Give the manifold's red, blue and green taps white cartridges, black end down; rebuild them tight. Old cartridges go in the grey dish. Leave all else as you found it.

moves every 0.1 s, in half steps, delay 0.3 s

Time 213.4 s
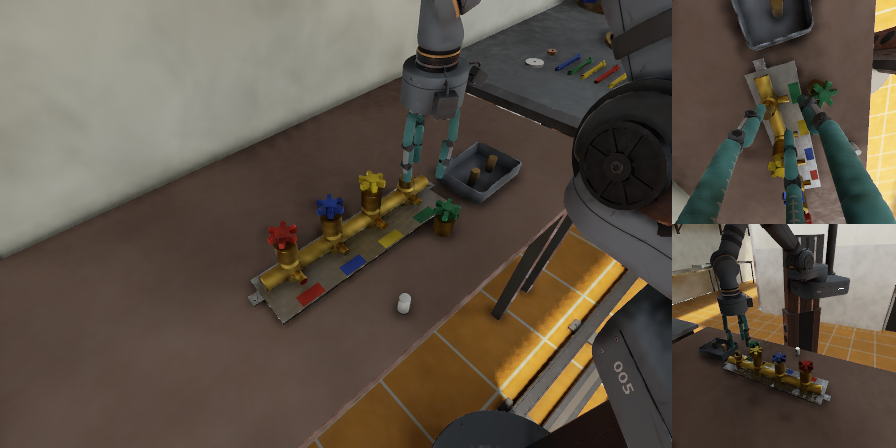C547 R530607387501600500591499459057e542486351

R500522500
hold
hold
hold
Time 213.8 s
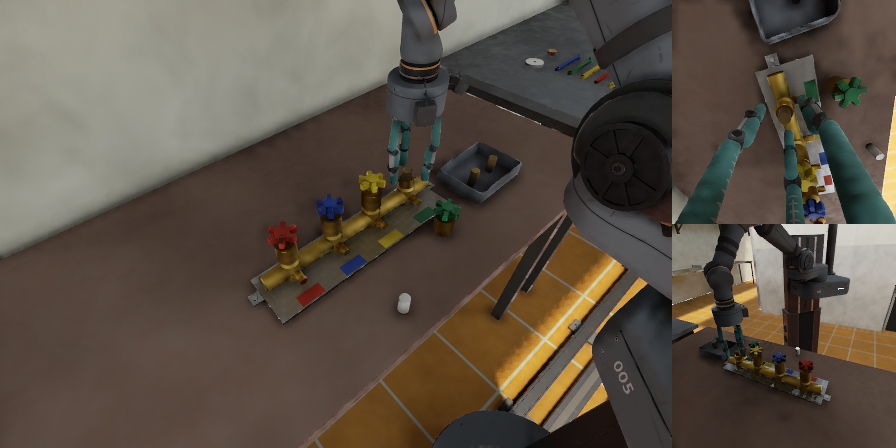C547 R526614392500600499591500458057e538494357

R500500500500502500460
R500500500500500500460
R500500500500500500460
R500500500500500500460
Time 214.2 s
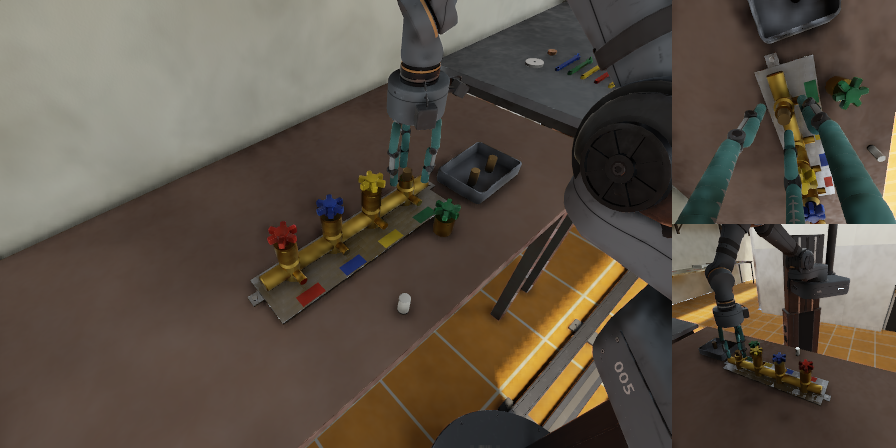C547 R526615392500600500591500458057e538495357

R500500500500500500460
R500500500500500500466
hold
hold
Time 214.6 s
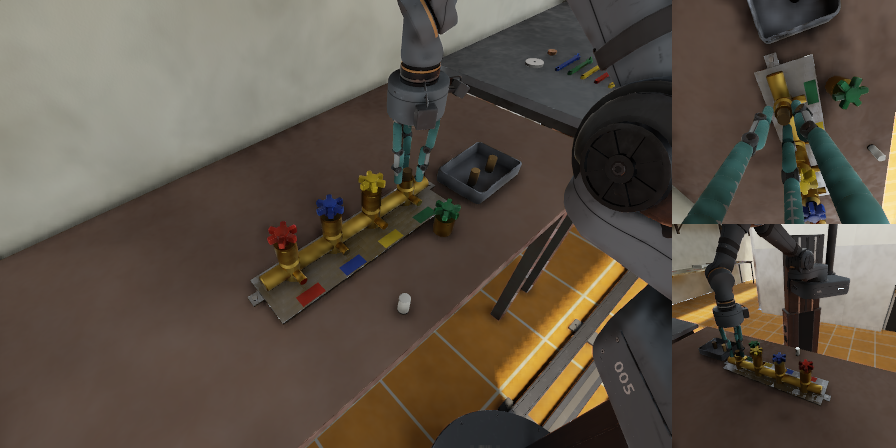C547 R526615392500600500591500458030e538495357

hold
hold
hold
hold
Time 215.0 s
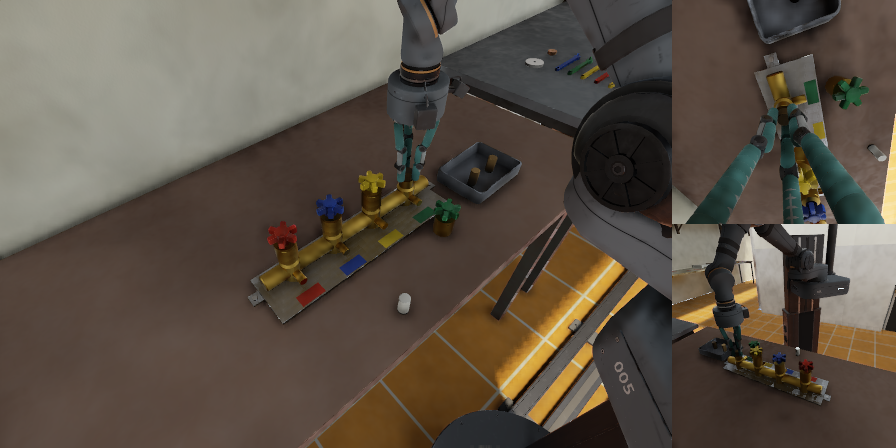C547 R526615392500600500590500457018e538495357

R500486500
R500472500
R500458500
R503450501
R517434508502506499500
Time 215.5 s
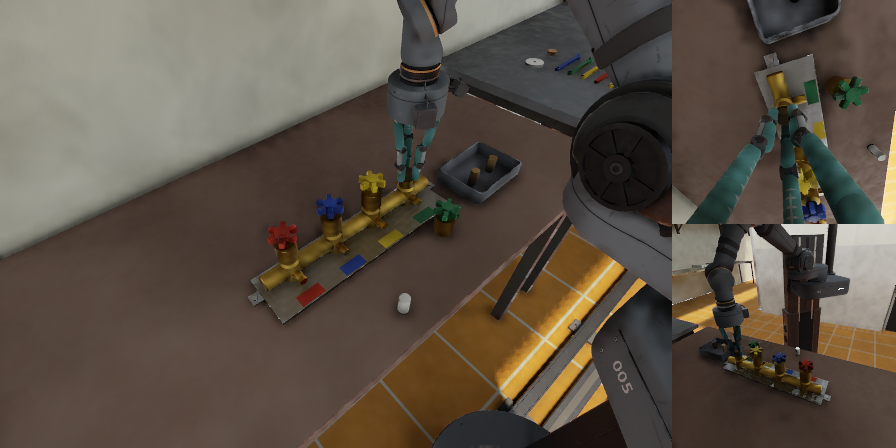C547 R526614392500600499591500458018e538494357

R534438518502512499500
R561476530498516501500
R581508540498520501500
R593516546498524501500
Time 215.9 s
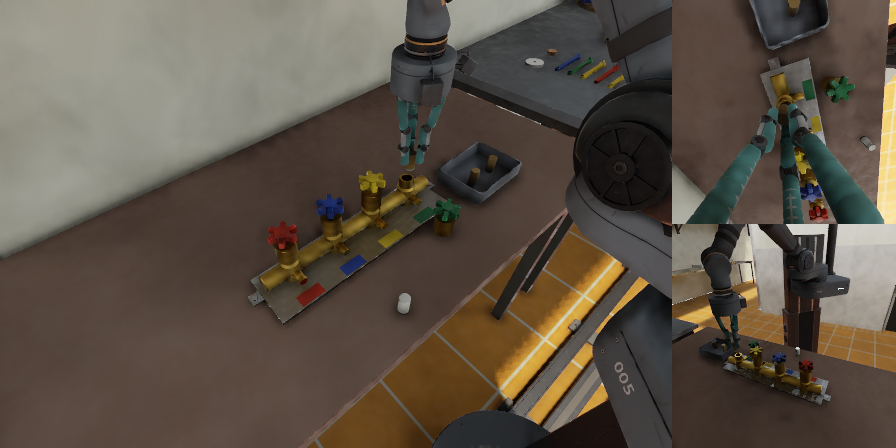C547 R528603393500600501589501455018e540489353

R593514546500524500500
R590514545502522499500
R587518544502522499500
R584526541502522499500
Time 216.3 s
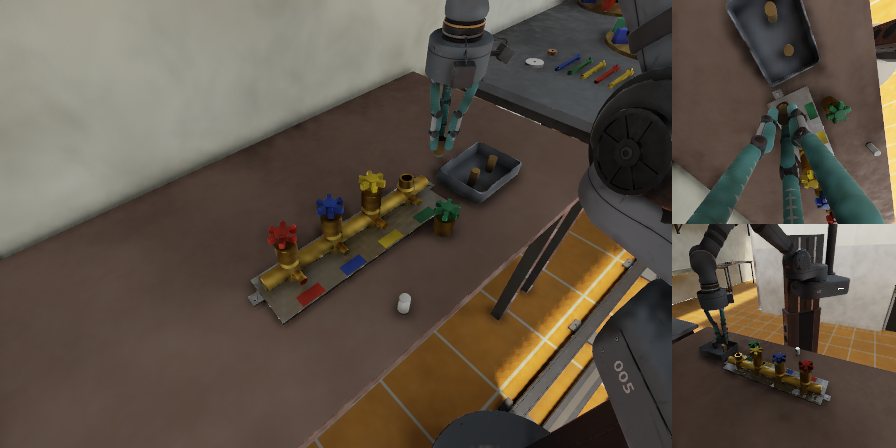C547 R546603402500600500581500442018e551490357

R576534538502520499500
R553534527502516499500
R526530515502510499500
R509518505501506497500
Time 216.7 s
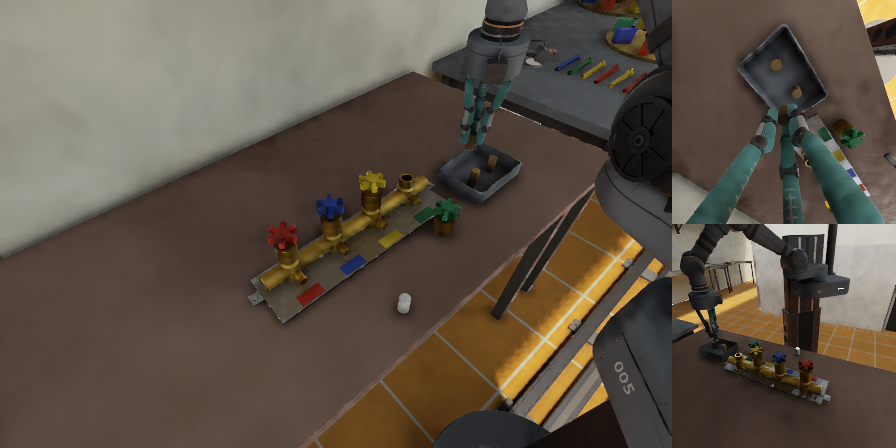C547 R564608412500600500571500429018e563496364

hold
R498498501500500500500
hold
R500500500
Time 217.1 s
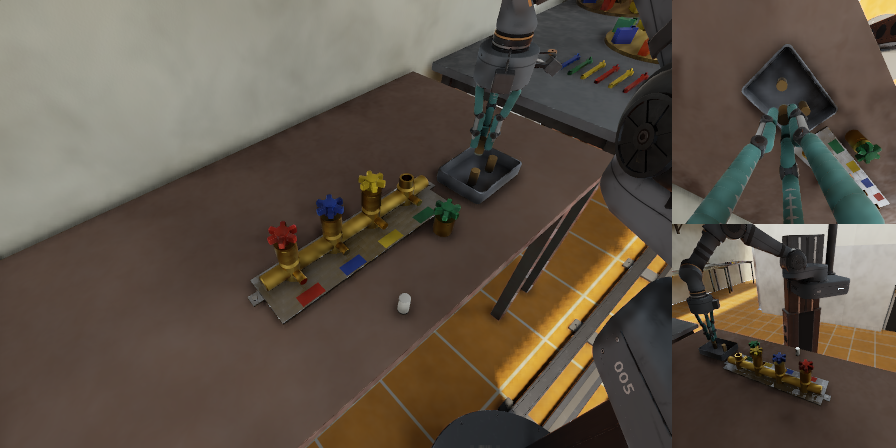C547 R570613415500600500565500424018e568502368

R500504500
R500522500
R501540502
R501554502
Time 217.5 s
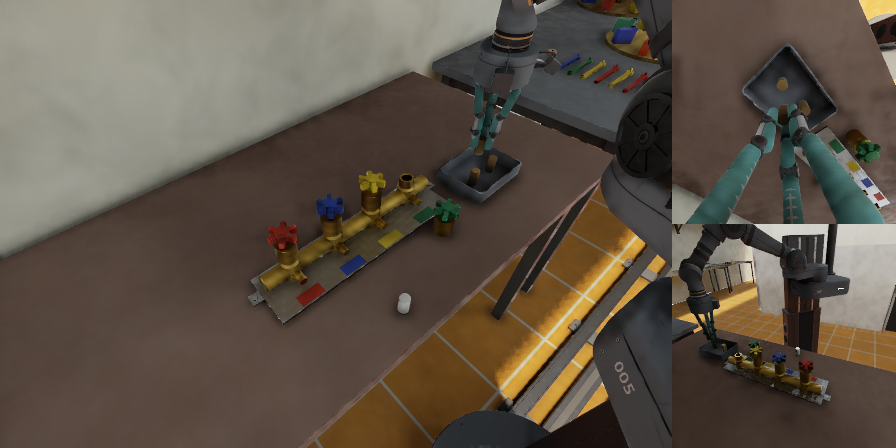C547 R570613415500600500565500424018e568502368

R499556503
R498542501
R500524500
R500510500
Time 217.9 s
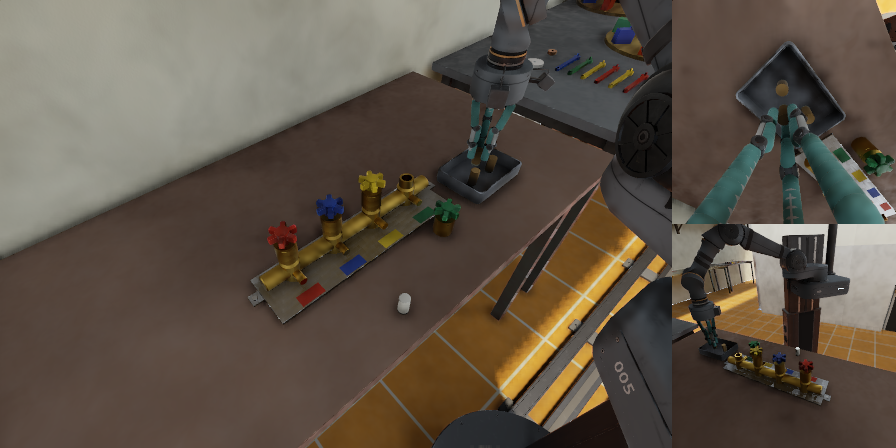C547 R570622415500600500565500424018e568507371

hold
hold
R499502498500500500518
hold
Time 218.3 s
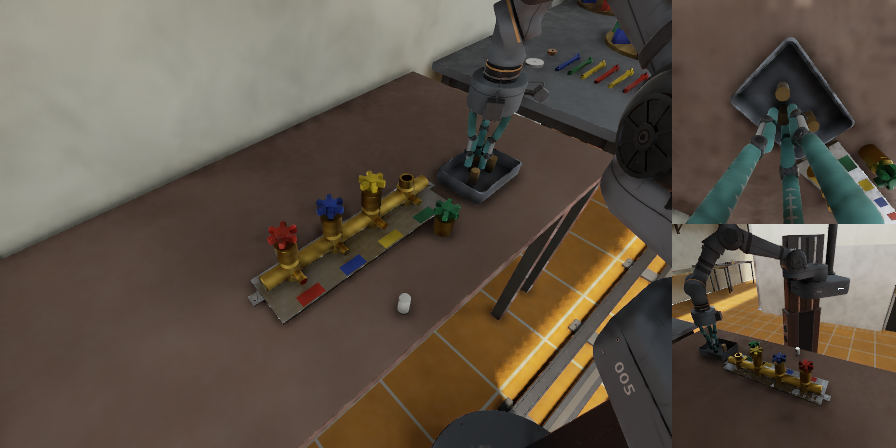C547 R570627415500600500565500424018e568512373

hold
hold
hold
hold
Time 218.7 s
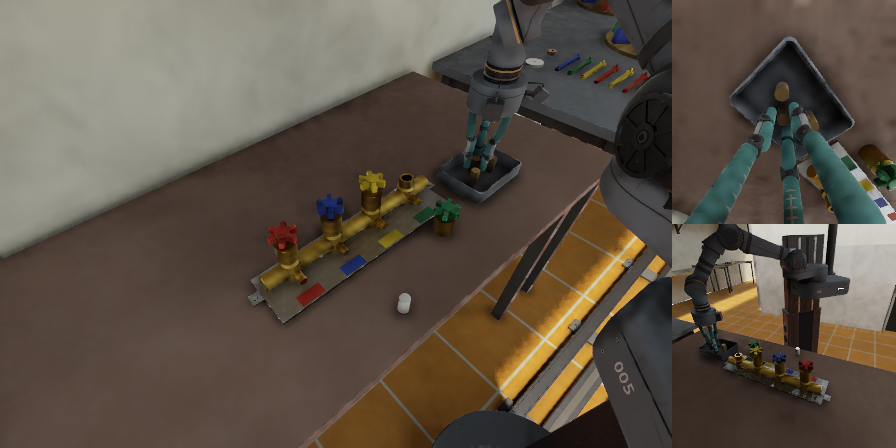C547 R570627415500600500565500424028e568511373

R500486500
R500464500
R492444488500502500500
R480436465498508501500
